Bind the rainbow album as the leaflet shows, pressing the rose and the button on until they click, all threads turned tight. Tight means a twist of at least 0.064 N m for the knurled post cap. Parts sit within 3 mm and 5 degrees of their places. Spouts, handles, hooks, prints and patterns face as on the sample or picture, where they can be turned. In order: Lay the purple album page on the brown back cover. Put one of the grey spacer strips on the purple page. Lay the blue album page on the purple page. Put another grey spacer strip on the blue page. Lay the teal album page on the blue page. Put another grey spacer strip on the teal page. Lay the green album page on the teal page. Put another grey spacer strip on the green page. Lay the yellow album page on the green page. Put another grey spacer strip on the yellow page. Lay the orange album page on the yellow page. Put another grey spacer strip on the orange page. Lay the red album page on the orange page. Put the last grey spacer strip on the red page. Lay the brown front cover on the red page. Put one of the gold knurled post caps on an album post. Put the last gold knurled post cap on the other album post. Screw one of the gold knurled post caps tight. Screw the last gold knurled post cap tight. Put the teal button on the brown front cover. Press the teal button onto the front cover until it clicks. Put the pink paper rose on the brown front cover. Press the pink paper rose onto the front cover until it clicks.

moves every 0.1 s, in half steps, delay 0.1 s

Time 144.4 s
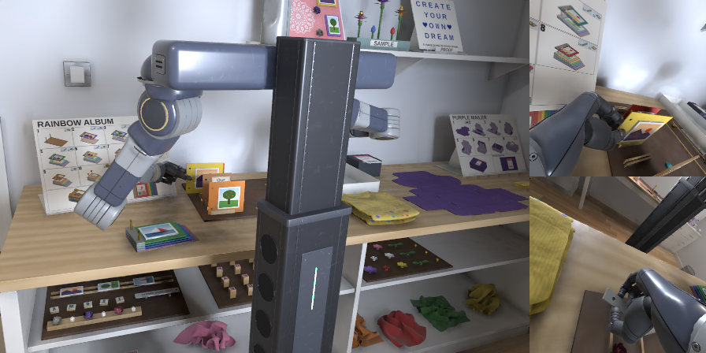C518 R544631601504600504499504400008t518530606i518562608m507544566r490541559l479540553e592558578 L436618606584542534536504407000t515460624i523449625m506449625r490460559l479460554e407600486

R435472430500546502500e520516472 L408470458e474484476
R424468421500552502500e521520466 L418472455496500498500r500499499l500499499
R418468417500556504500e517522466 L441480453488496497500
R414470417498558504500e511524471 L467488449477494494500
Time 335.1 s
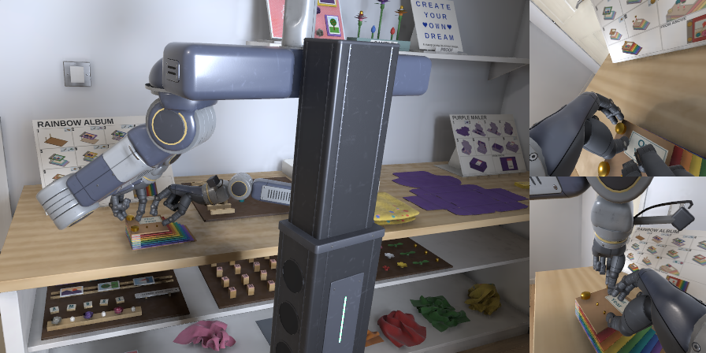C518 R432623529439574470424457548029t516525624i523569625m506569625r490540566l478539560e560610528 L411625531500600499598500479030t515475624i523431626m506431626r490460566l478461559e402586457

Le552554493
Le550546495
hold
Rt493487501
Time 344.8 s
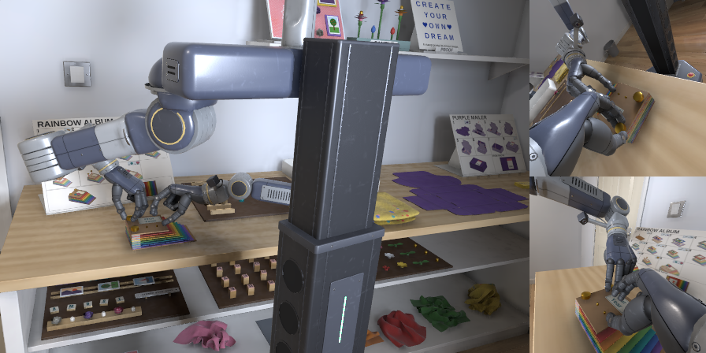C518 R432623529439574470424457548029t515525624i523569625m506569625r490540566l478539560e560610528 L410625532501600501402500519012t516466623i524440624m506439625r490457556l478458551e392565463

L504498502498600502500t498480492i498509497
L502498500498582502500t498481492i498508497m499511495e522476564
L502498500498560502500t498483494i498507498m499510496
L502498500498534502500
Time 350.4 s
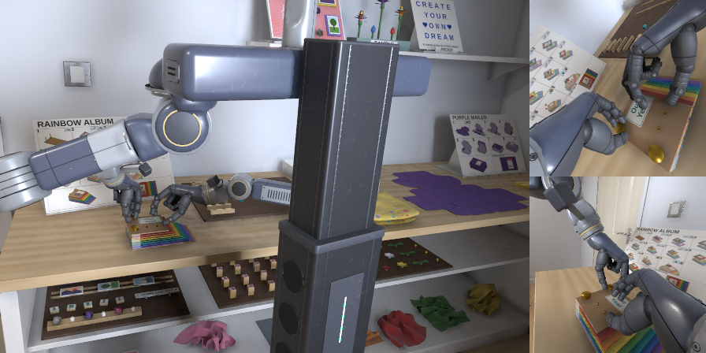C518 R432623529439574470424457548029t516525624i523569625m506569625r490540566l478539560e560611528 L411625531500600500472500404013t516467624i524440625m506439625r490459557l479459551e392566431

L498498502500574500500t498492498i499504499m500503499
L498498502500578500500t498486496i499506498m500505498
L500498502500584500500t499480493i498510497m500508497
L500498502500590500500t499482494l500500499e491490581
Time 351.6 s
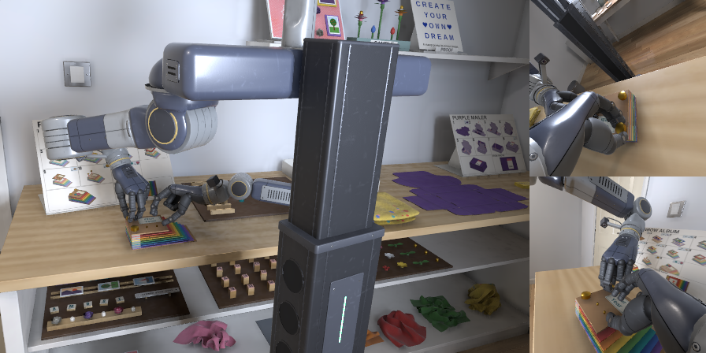C518 R432623529439574470424457548029t516525624i523569625m506569625r490540566l478539560e560610528 L410625532501600501432500573013t516467624i524439626m506440625r490457556l478459551e396557481

L502498498500532502500t497496499i499504499m501500500
L502500498500510502500t497495499r500501501l501500501
Rt492486501 Lt497491497i499507498m500503499
Lt498490497
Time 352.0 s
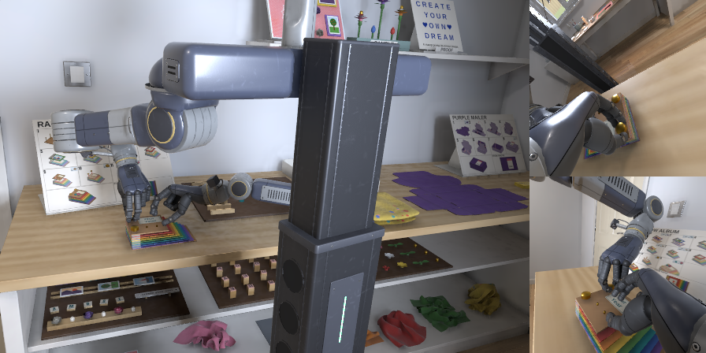C518 R432623529439574470424457548029t516525624i523569625m506569625r490540566l478539560e560610528 L410625532500600500443500582014t516468625i523439626m507438625r490457557l478459551e397556483

Lt498493498i500505499m500502499r500499499
L502500500500498500500t500498500i500501500m500501500r500500499
L500500500500496500500t500501500i500499500m500499500
L500500500500490500500t500502500i499497500m500497500
L500500500500482500500t500504500i499496500m500496500
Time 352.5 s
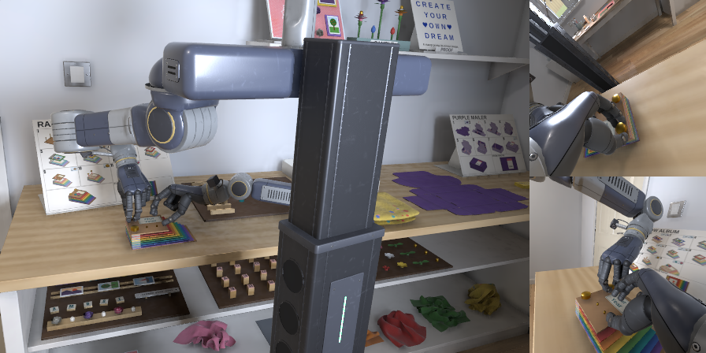C518 R432623529439574470424457548029t516525624i523569625m506569625r490540566l478539560e560610528 L410625532500600500439500580017t516469625i524438626m506437625r490458556l479459552e397557483

L502500498500464500500t500505500i500495500m500495500
L502500498500442500500t500506500i500492500m500495500r500500503l500501503e484510459
L502500498502420500500i500492499r500501504
L500500498502404500500i500494499r500503504e474522418
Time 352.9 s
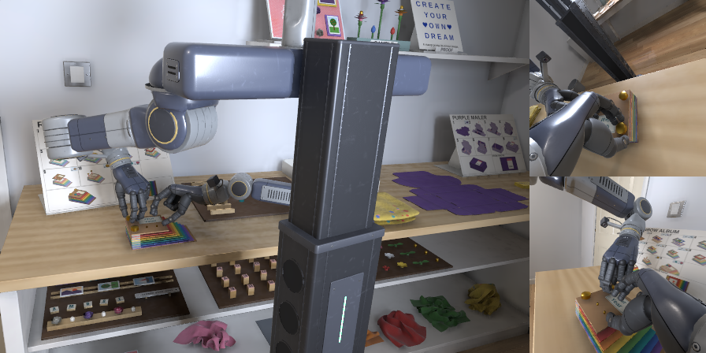C518 R432623529439574470424457548029t516525624i523569625m506569625r490540566l478539560e560610528 L410625532499600500412499547029t516475625i523431625m506431625r490458559l478460554e394560474

L500500498500400498500r500501505l501502503
L500498498500404498500i501500500r500501505l501502503e486522409
L502498498500422500500i500502501r500499503l501501503
L502498498500444500500i500503501r500500502
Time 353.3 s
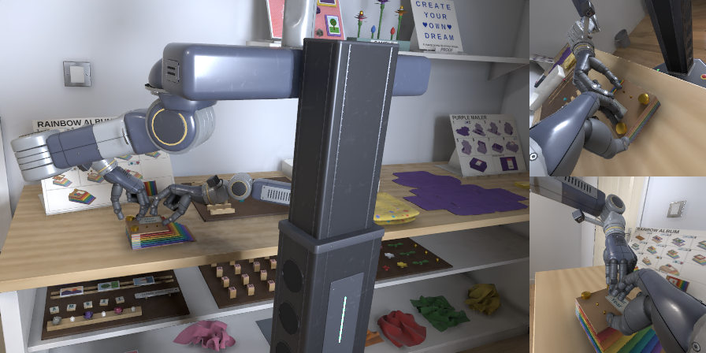C518 R432623529439574470424457548029t515525624i523569625m506569625r490540566l478539560e560610528 L410625532500600500402500479031t515476625i524429625m506431625r490460564l479462557e390564455

L502498500500470500500r500500502l500500502
L502500500500490500500
Ll500500501
hold
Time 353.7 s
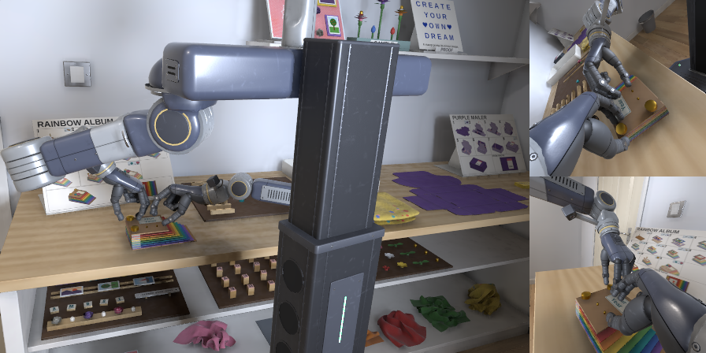C518 R432623529439574470424457548029t515525624i523569625m506569625r490540566l478539560e560610528 L410625532500600500406500466030t516476625i524431626m506431625r490460566l479462559e390566451

Lt499495500i500506500m500503501
L500500500500504500500t499494500m500504501
Li500507500m500505500
Rt493485501 L500500500500506500500t500495500i500505500m500506500
L500500500500510500500t501496499i500503499m500503499
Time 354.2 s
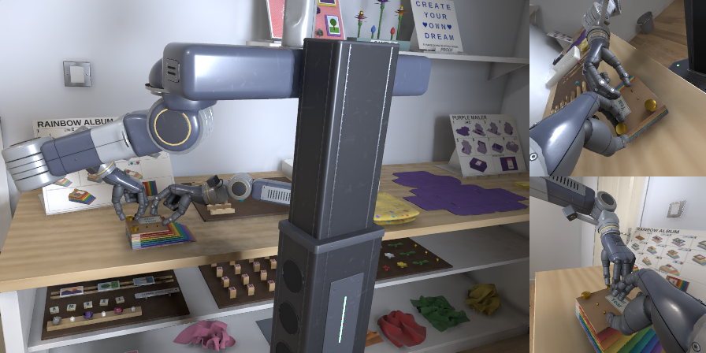C518 R432623529439574470424457548029t515525624i523569625m506569625r490540566l478539560e560610528 L410625532500600500405500468019t515471625i524437626m506435626r490460566l479461559e390566452

L500500500500518500500t501486496i499508497m500506497r500500498l500499499
L502500498500526502500t502477491i498513495m500510495r500500497l501500497
L502498500500546502500t503473488i497516494m499512494l501499497e500484548
L502498500500566500500t503473488m499511495r500500497
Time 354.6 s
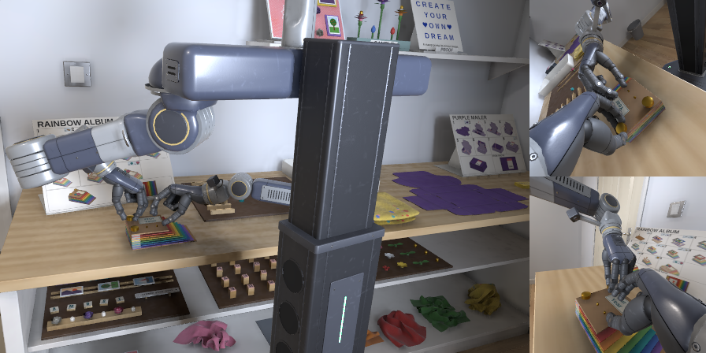C518 R432623529439574470424457548029t515525624i523569625m506569625r490540566l478539560e560610528 L410625532500600500402500480013t515467624i524439625m506440624r490460565l479461558e390565455

L502498500500582500500t502473488i497516494m499511495r500500497l501500498e512474585
L502498500500592502500t500473489i498517494r500500497l500500498
L502498498500592502500t497475489i498516494m501507496r500500497l500500498
L500498498500584502500t494478491i499514495m501505498r500500497l500500498e522476568
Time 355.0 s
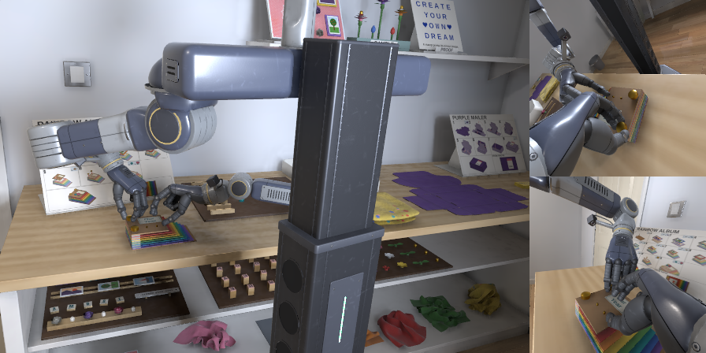C518 R432623529439574470424457548029t516525624i523569625m506569625r490540566l478539560e560610528 L410625532500600501408500539010t521466624i523438625m505443623r490460561l479461555e393560472

L500498498500568502500t492482493i499512496m501502499l500499498
L498498496500550502500t489486495i499512497m501500500r500499497l500499498
L495500494500528502500t496490497i499511497m500497501
Lt503496499i499510497m500496502l500499499
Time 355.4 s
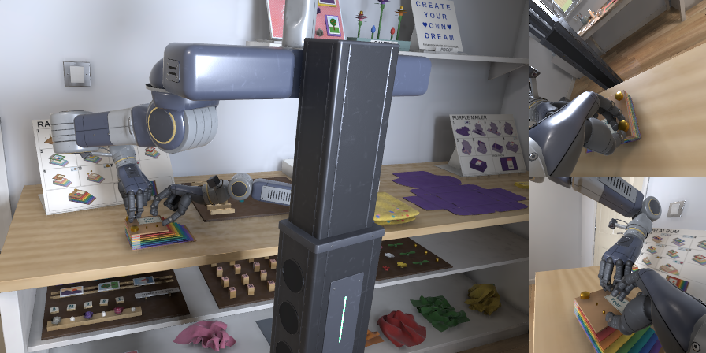C518 R432623529439573470424457548028t517526624i523569625m506569625r490540566l478539560e560611528 L411625533501600500440500580007t511462622i524436626m506445622r490460558l479460552e397557483

Lt507499501i499508498m500498501r499499499l500499499
Lt507500500i499506498m500498500
Lt505500500i499504499m500499500
Rt491484500 L494502499500488500500t501499499i500502499m500500501r501500500
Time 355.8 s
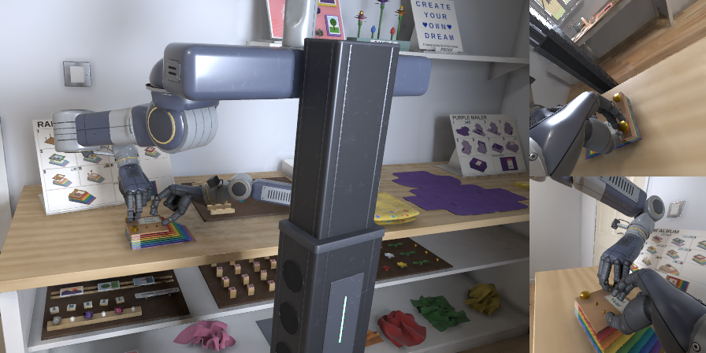C518 R432623529439573470424456548028t517526624i523569625m506569625r490540566l478539560e560611528 L411625532500600500444500583009t509463623i524436626m506442624r490458556l478459551e397556484

L496500498500480500500t499499500i500499500m500500501
L496500498500482502500t499500500i500498500m500499500
L498500498502486502500t500502500i500497500m500497499
L500488498502482500500t501504500i500496500m500496499l500500501
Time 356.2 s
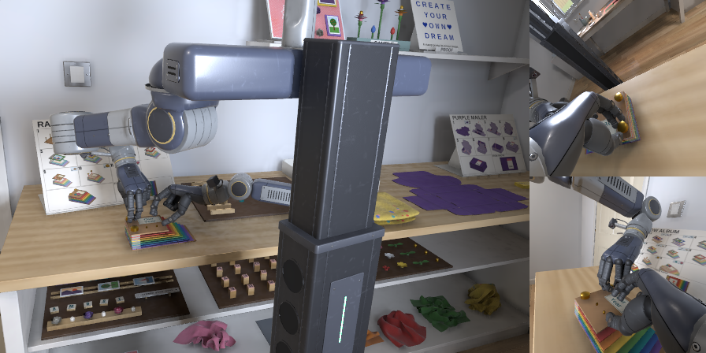C518 R432623529439573470424457548029t516525624i523569625m506569625r490540566l478539560e560611528 L410625532500600500435500576013t508464622i524434626m506439625r491458556l478459551e396557482

L500474498500480500500t504510501i500495499m500491500r499500503l500501501e491488487
Rt491485501 L500468498500480500500t505509502i499497500r499501504l500502505e491486489
L502474498500484500500m500495501r499501507l500501504e493492489
L502486500500490500500t503503501i500501500e495494494
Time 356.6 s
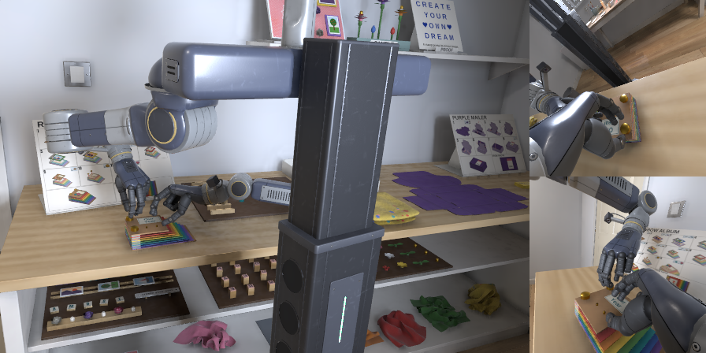C518 R432623529439574470424457548029t516525624i523569625m506569625r490540566l478539560e560610528 L410619532500600500425500566028t512473624i524429626m506431624r490459560l478460554e394555479

Lr500500504l501501503e500500500
Ll501501503
Lt501501500r500500502
R504510500 Ll500500502
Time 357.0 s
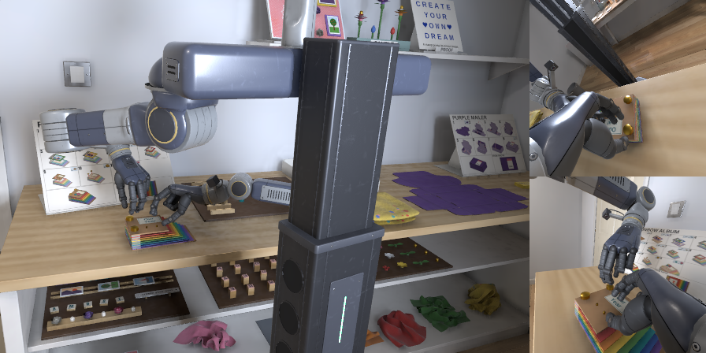C518 R432623529439574470424457548029t516525624i523569625m506569625r490540566l478539560e560610528 L410618532500600500423500564030t514475624i524430626m506430625r490460565l479461558e394555478

R506496501
R510478503
R512460505
R512448503t502503500
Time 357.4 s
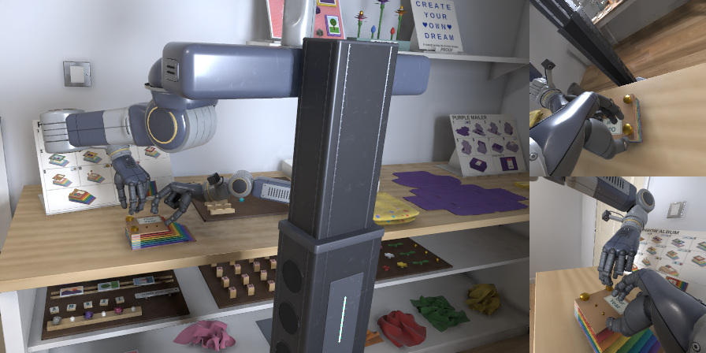C518 R433621529440574470423457548039t510515625i523569625m506569625r490540566l478539560e561610528 L410619532500600500423500564031t515476624i524431626m506430625r490460566l478461559e394555478

R508454499t506511500
R504466500t506512499
R502482500t504508499
hold
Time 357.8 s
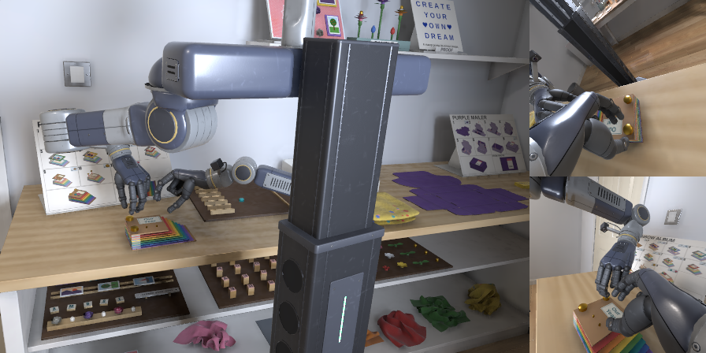C518 R434611530440574471424457548032t514522625i523569625m506569625r490540566l478539560e560609530 L410618532500600500423500564031t515476624i524431626m506430625r490460566l478461559e394555478

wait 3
R502500498
R502500496
hold
R502500498
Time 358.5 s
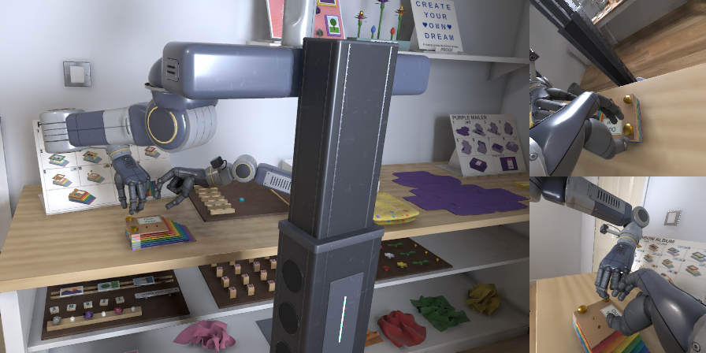C518 R434611530440574471424457548030t515524624i523569625m506569625r490540566l478539560e560609530 L410619532500600500423500564031t515476624i524431626m506430625r490460566l478461559e394555478

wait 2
Rt500499500i500502500m500499500
Rt500492502i499511502m499491494
Rt500479502i496524502m499478478
Rt500470500i494530499m500478462
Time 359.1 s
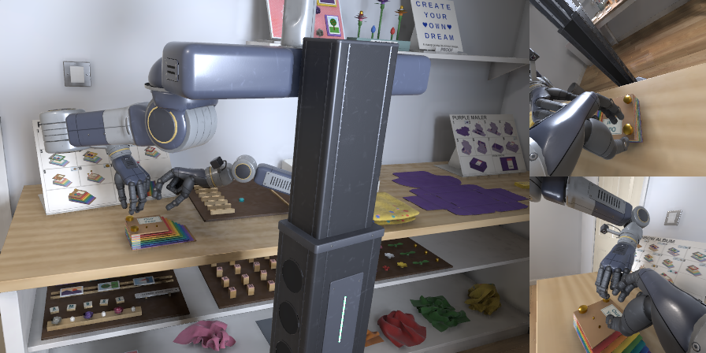C518 R434611530440574471424457548039t515515626i522581628m506558617r490540566l478539560e560610530 L410619532500600500423500564031t515476624i524431626m506430625r490460566l478461559e394555478

Rt500473497i494525496m500486462
Ri498513497m501496473
Ri497510497m501499488
Ri498507497m501499494
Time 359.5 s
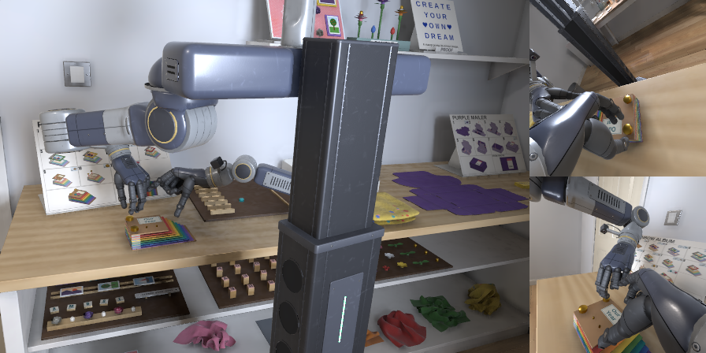C518 R434611530440574471424457548068t515489623i517601625m506544577r490540566l478539560e560610530 L410618532500600500423500564031t515476624i524431626m506430625r490460566l478461559e394555478

Ri498508497
R507498507503496494500t501507501i499492500 L504498496500494500500t500495500i500506500m500504500
R516500521511492485500t500511501i499489500 L499498492500482500500
R526500540520488474500t501514500i500487497 L495496488502468502500t500495500i499506500m500504500
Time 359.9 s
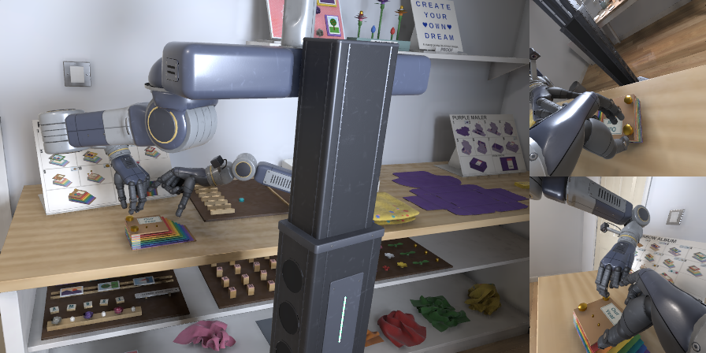C518 R436612532445579472420460544059t515495624i515594626m507543574r490540566l478539560e560607535 L410618531501600500419501559024t515473624i524435626m506433625r490460566l478461559e393556477

R534500559527482463500t500511496i500489489 L493496485502454502500t500496500i499506500m500504500e481506451
R541500575528480459500t500511490i501488483 L490496481500442500500t500496500i500506500m500504500e480506440
R546504588528482459500t500512483i501489486 L488496477500434498500t500496500i500506499m500504500e483514425
R553508594525484466500t501510486i502490493 L488496475500430500500t500496500i500506499m500504500e488518413
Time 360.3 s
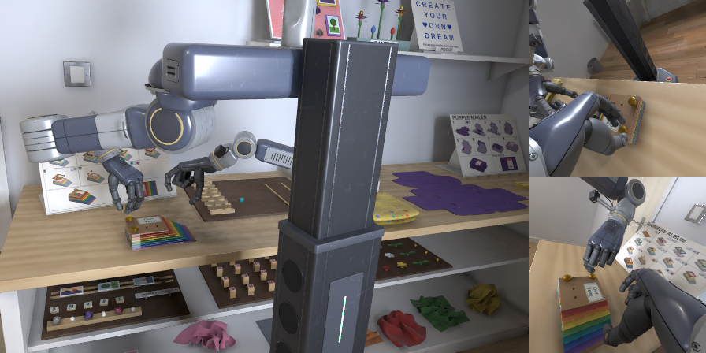C518 R446613549474595484406479526034t516511615i516578609m507543574r490540566l478539560e559589559 L407618528500600500402500520013t515468624i524442626m506438625r490460566l478461559e389558462

R557512595518488474500t501512491i501492498 L487496471500428500500t500496500i500506500m500504500e493518406
R563516593512492483500t500504498i500498499 L487498471500428500500t500496500m500505500e499516406
R565518592509494487500t501514496i502489495m500500498r500500498l501500498 L485496473500428500500t500495500i500504500m500505500e506514409
R565520594507494489500t500502500i500498500m499500500r501500500l501500500 L484492477500428500500t500495500m500505500e510508415
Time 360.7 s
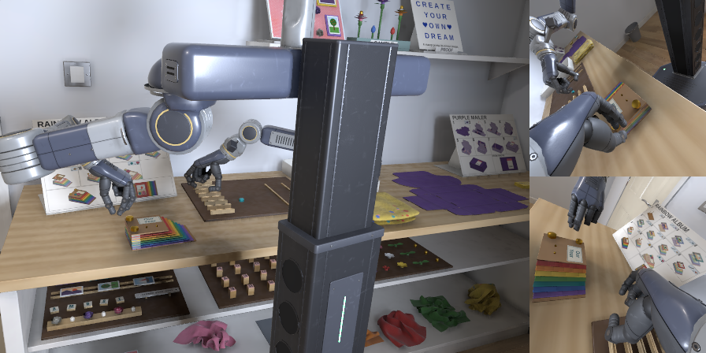C518 R458616568489599493402490517022t516520607i517571607m507543574r490540566l478539560e565581565 L404617523500600500404500472004t515464624i524447626m506442625r490460566l478461559e388560446

R565520592507494491500t500501500r500500501 L480490482500432500500t500495500i500502500m500505500e513504424
R565522590505496491500t500498501i500501502r500500501l500500501 L481488486502440500500t500495500m500505500e514502438
R564522588505498491500t501510497i502489496m500500498r499500498l500500498 L483488490502448500500t500493498i499504499m500503499e514500451
R560520583505498493500t501501500i500501500m500501500r500500499l500499500 L485490493500460500500t502482493i497509496m499507496r500500497l501499498e509496467
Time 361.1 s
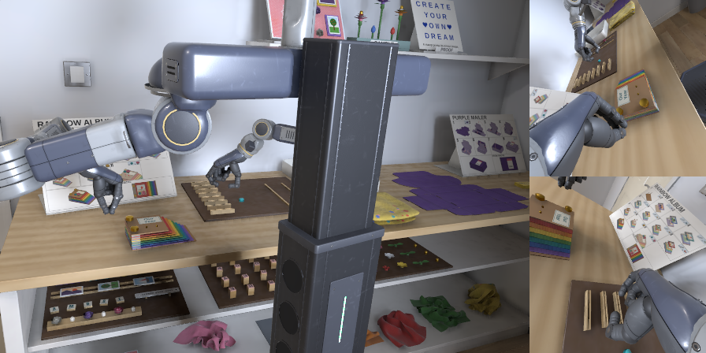C518 R472621589496600497401497514016t517524606i517568607m506543574r490540566l479539559e573576565 L400615519500600501429500429000t515459625i524449626m506448625r490460566l478461559e391561429

R555518575504498496500t500498501l500500501 L489492495500470500500t502481492i497510496m499508495e506498479
R546522562504498498500r500500501l500500501 L494494497500482500500t501490496i499505498m500504498r500500497l501499497e503496488
R534528545504498498500 Lt501498499i500502499m501500500r500500497l501500498
R523532528 Lt500499499i500501499r500500497l500500498
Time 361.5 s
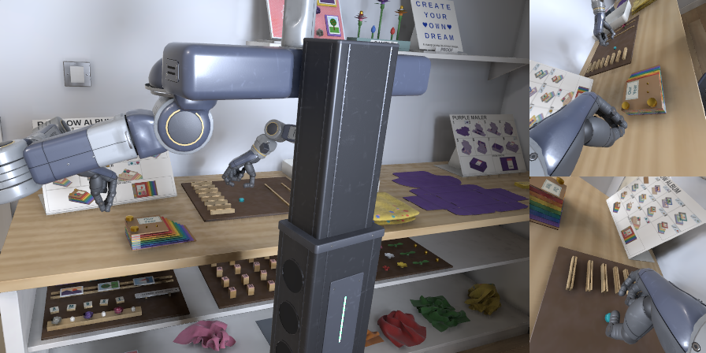C518 R484627605499600500401499512017t517524606i517569607m506544574r490540566l479539560e576576564 L397614518500600500444500417000t515456624i524450625m506449625r490460562l479460556e393560422

R511532513 L502498498500500500500t500498499r500500497l500500498
R504524502 Lr500499498
R502510498
L502500500i499502500r500499500
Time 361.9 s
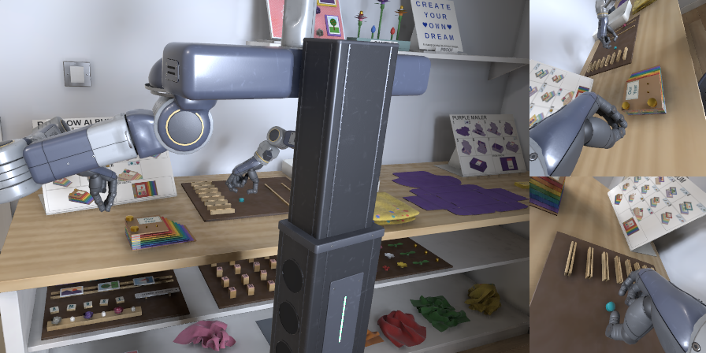C518 R486632607500600500401500512017t517524606i517569607m506544574r490540566l479539559e575578563 L397614518500600500444500417000t515457624i524449625m506448625r490459560l479460555e393560422

hold
Li499503499
hold
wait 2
R500496500
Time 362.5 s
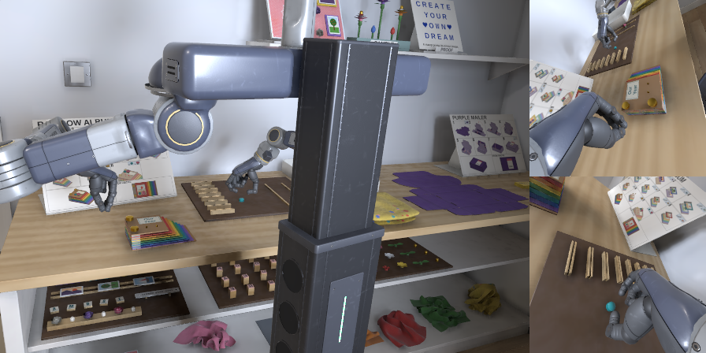C518 R486632607500600500401500512017t517524606i517569607m506544574r490540566l479539559e575578563 L397614519500600500444500417000t515457624i524450625m506449625r490459560l479460554e393561422

hold
R502498498
R502500498
R502502498
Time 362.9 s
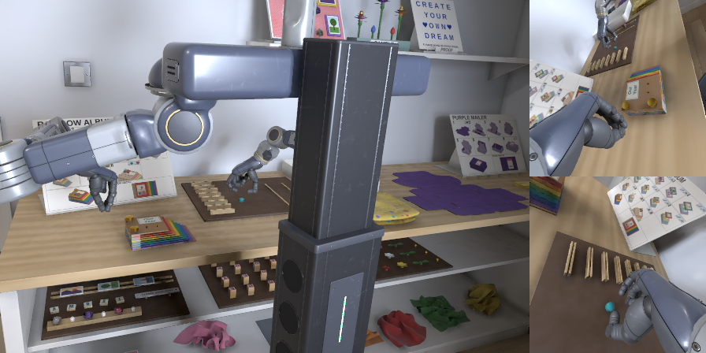C518 R485632607500600500401500512017t517524606i517569607m506544574r490540566l479539559e575578563 L397614519500600500444500417000t515457624i524450625m506449625r490459560l479460554e393561422

R502518500
R500532500500498498500
R500536500
R502530500
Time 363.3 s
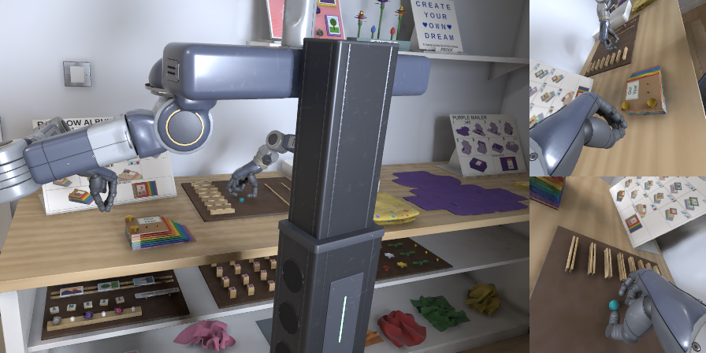C518 R485638607501600500401501511017t517524606i517569607m506544574r490540566l479539559e574580562 L397614519500600500444500417000t515457624i524450625m506449625r490459560l479460554e393561422

R502516500
L502498498
R502500498
Ri499500501
Rt501504500i500497501
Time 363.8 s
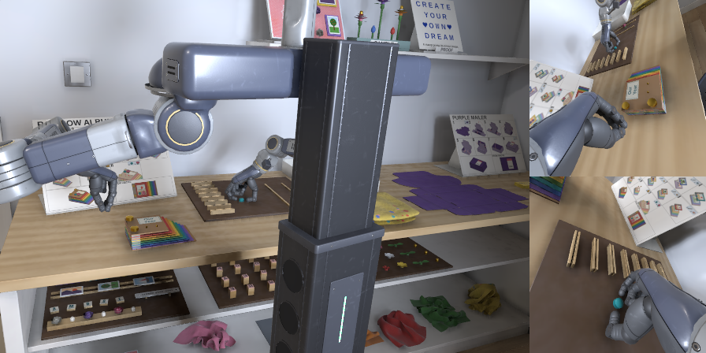C518 R485640607500600500401500511017t517524606i517569607m506544574r490540566l479539559e573581561 L397614518500600500444500417000t515457624i524450625m506449625r490459560l479460554e393561422

Rt501505500i501496501
Ri501496501
Rt500503500i500495500
Ri500495500
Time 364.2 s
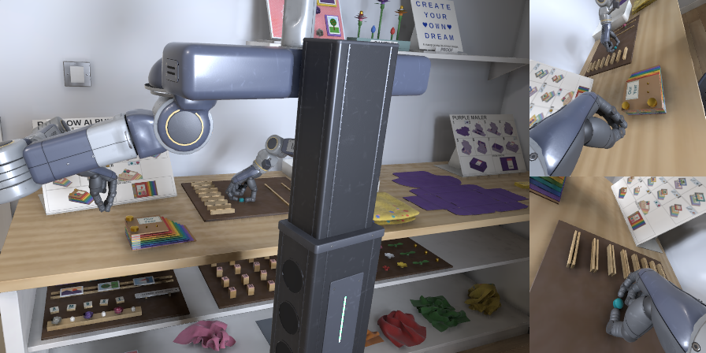C518 R485640607500600500401500511010t518529606i518565608m506544574r490540566l479539559e573581561 L397614518500600500444500417000t515457624i524450625m506449625r490459560l479460554e393561422

Rt500502500i500495500
Rt500502500i500496501
Rt500503500i500496501
Rt500500499i500499499
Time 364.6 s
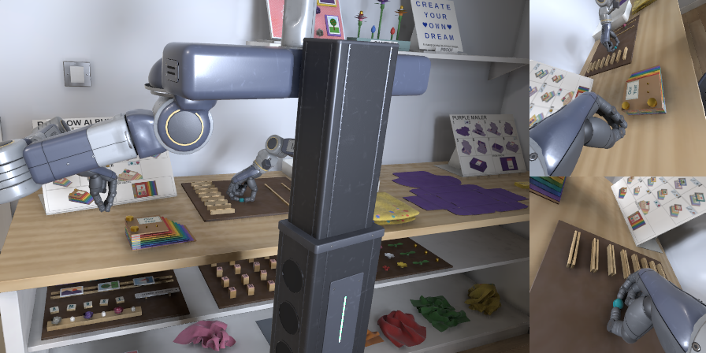C518 R485639607500600500401500511006t517531607i518561608m506544574r490540566l479539559e573581561 L397614518500600500444500417000t515457624i524450625m506448625r490459560l479460554e393561422

Rt500502498i500497498m500500499r500500499l500500499
Rt501504497i501495497m500500497r500500497l501500497
Rt501505498
Rt500505498i501494498m500500497r500500497l501501497
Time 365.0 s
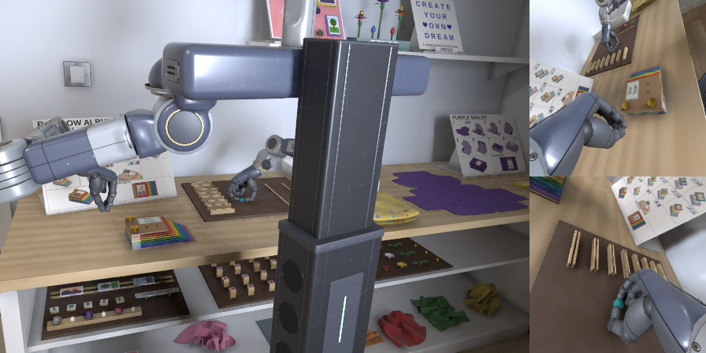C518 R485640607500600500401500511005t518532605i518560607m506544571r490540563l479539557e573581561 L397614518500600500444500417000t515457624i524450625m506449625r490459560l479460554e393561422

Rm500500497r500500497l501500497
R502496500m500500497l500500498
R502482498m500500497r500500497l500500498
R499466494t500503499m500500497l500500498
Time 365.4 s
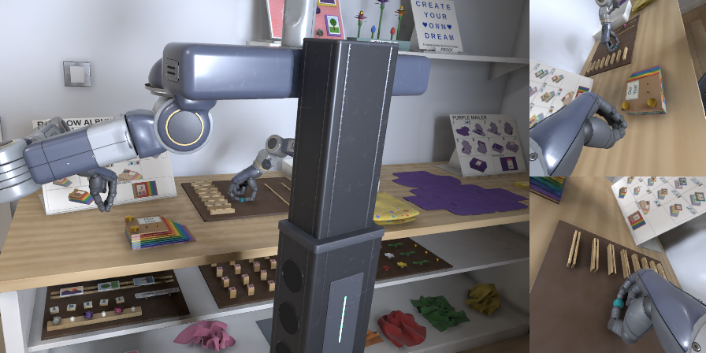C518 R486639607501600500401501511004t518533606i518560607m506544568r490540561l479539555e573581561 L397614518500600500444500417000t515457624i524450625m506449625r490459560l479460554e393561422

R492466483t500501500i500496499m500500497r500501497l500501498
R483474469i500497499r500501499
R474482454r500502500l500501500e502494504
R464486441500502500500t500501499m500500501e498498502
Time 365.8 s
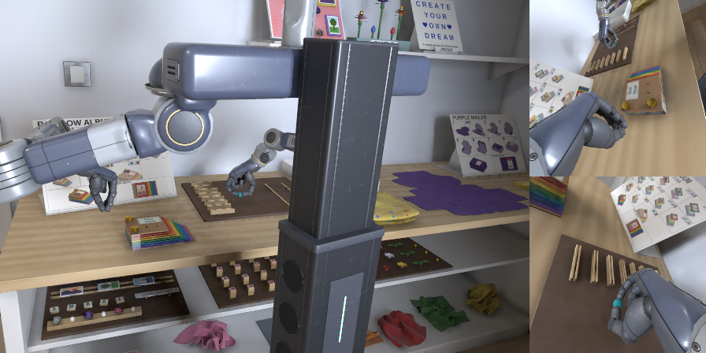C518 R482632601501600500401501511005t518532607i518560608m506544565r490541558l479540553e575579562 L397614518500600500444500417000t515457624i524450625m506449625r490459560l479460554e393561422

R455484422l500500501e492502501
R447482406500502500500e484504503
R443480401e474506506
R440480397500504502500m500500501e465508507
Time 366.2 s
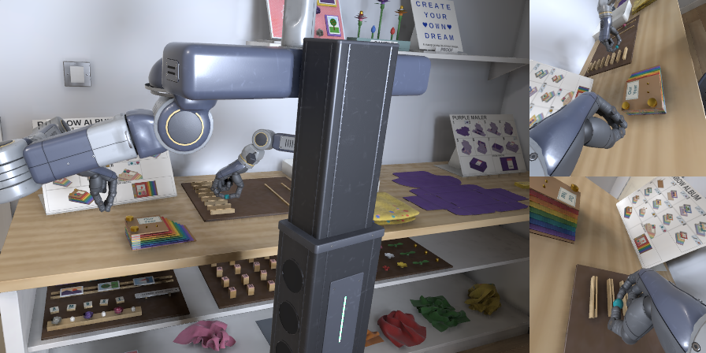C518 R470629582501600500401501512005t518532606i518561608m506544566r490542559l478540553e572580563 L397614518500600500444500417000t515457624i524450625m506449625r490459560l479460554e393561422

R440482397500506500500t500502499i501496498
R439484399498506500500t500501499
R433484402t500502499
R431484404500504500500t500501499m500500499e416508506
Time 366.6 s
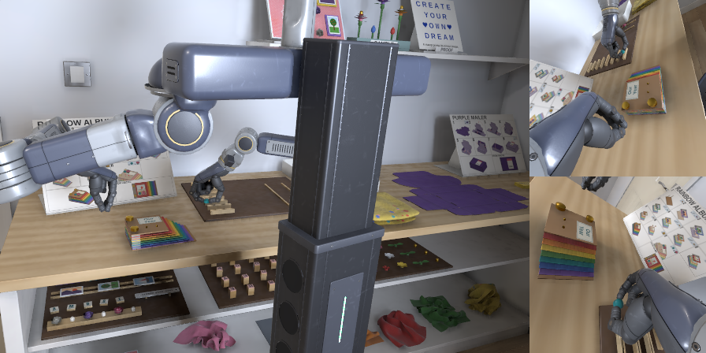C518 R455625560500600500401500516005t518532606i518560608m506544567r490542559l478540553e559583564 L397614518500600500444500417000t515457624i524450625m506449625r490459560l479460554e393561422

R429484406500504500500e406500505
R427482408m501500500e401498497
R429482410500502502500m500500501r500500501e401496489
R434482414e402492483
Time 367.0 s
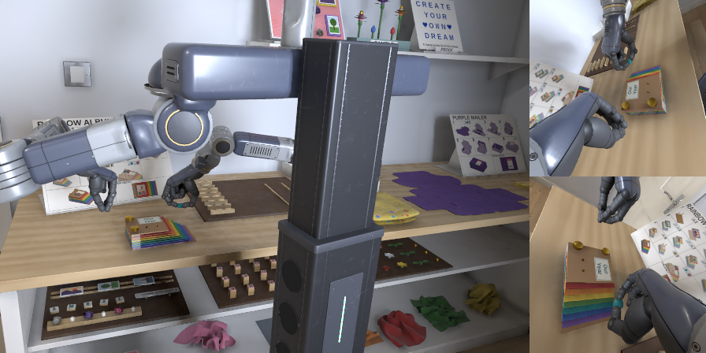C518 R439622539500600500402500518005t518532606i518560608m507544566r490542559l478540553e537583564 L397614518500600500444500417000t515457624i524450625m506449625r490459560l479460554e393560422

R443484423500502500500e412490480
R452488436e426490479
R461498451e446492481
R473508464500500502500
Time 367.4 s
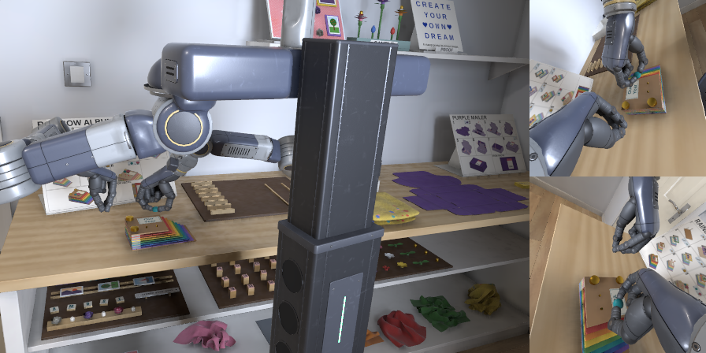C518 R427620525501600500402501519005t518532606i518560608m506544567r490542560l478540554e520581559 L397614518500600500444500417000t515457624i524450625m506448625r490459560l479460554e393561422

R484516479
R495524488
R502518496
hold
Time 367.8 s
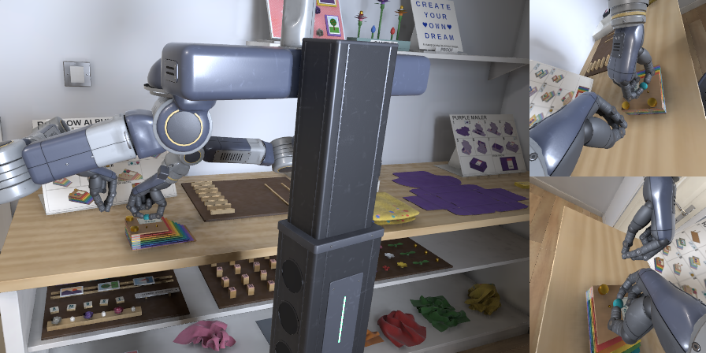C518 R424624522500600500402500519005t518532606i518560608m506544567r490542560l478540554e518582557 L397614518500600500444500417000t515457624i524450625m506449625r490459560l479460554e393560422

hold
hold
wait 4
R502510500500502500500
R500522498
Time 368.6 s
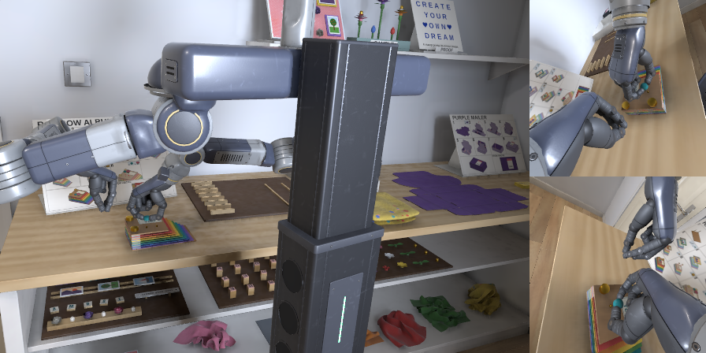C518 R424624522500600500402500519005t518532606i518560608m506544567r490542560l478540554e518583557 L397614518500600500444500417000t515457624i524450625m506449625r490459560l479460554e393561422

R502520498
R504512500
R502506500
R502506500
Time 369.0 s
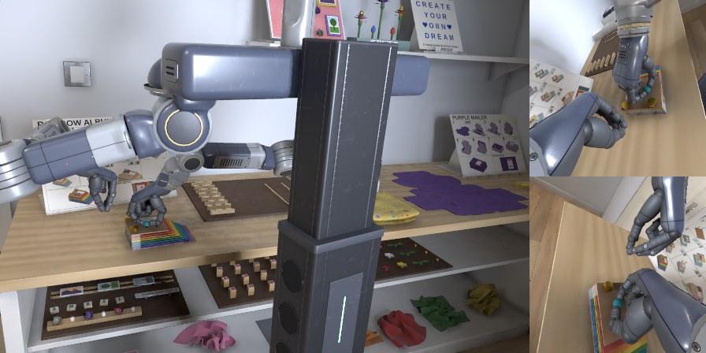C518 R424628522500600500402500520005t518532606i518560608m506544567r490542560l478540554e519584556 L397614518500600500444500417000t515457624i524450625m506449625r490459560l479460554e393561422

R502504498
R502504500
hold
R504500500
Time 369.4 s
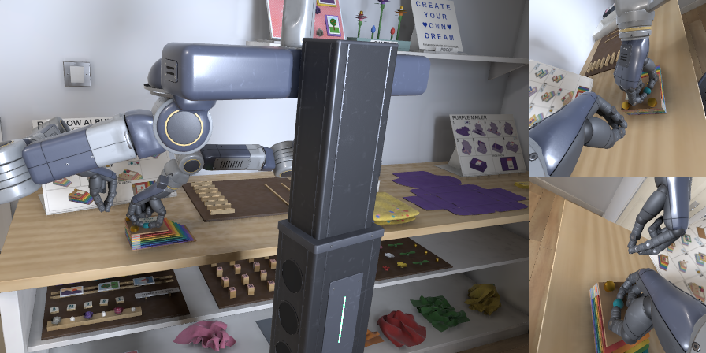C518 R424629522500600500402500520005t518532606i518560608m506544567r490542560l478540554e519585555 L397614518500600500444500417000t515457624i524450625m506449625r490459560l479460554e393561422

hold
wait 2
Ri500497499
R502496500t500501500i500499500
Rt500499500i500501500
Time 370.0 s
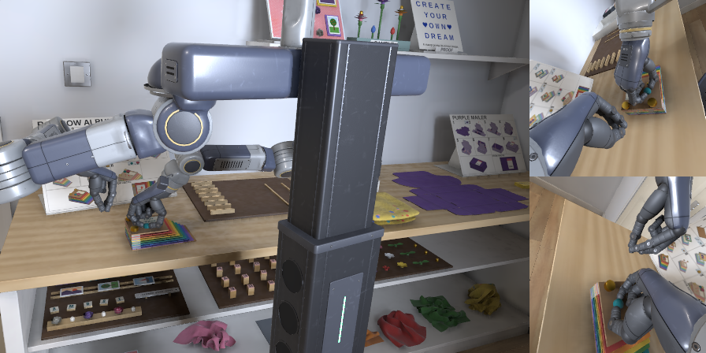C518 R424629522500600500402500520005t518532606i518560608m506544567r490542560l478540554e519585555 L397614518500600500444500417000t515457624i524450625m506448625r490459560l479460554e393561422

R502494500t500497500i500502500 L502496498
R504478500t500496500i500503499 L499484492
R506462501t500495501i500504499e495482512 L498472482
R513460509t499490500i499512500m500500503r500500502l500499502e504482518 L512474473
